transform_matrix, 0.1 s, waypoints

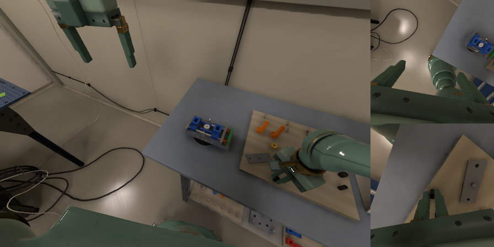R 357 -270 42, 0 0 -100, 87 50 0, 12. L 444 259 358, 0 0 -100, 0 -100 0, 110. Base. Camera 162 14 514, 61 12 -78, 19 -98 0
right matrix: -0.498 0.867 0.003 0.357 0.867 0.498 -0.002 -0.270 -0.004 0.002 -1.000 0.042; gripper: 0.012
left matrix: 1.000 -0.001 0.002 0.444 -0.001 -1.000 0.000 0.259 0.002 0.000 -1.000 0.358; gripper: 0.110
base: 0.000 0.000 0.000

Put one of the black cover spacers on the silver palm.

right matrix: -0.498 0.867 0.005 0.357 0.867 0.498 -0.002 -0.270 -0.004 0.003 -1.000 0.050; gripper: 0.000
left matrix: 1.000 0.000 0.002 0.443 0.000 -1.000 0.000 0.259 0.002 0.000 -1.000 0.358
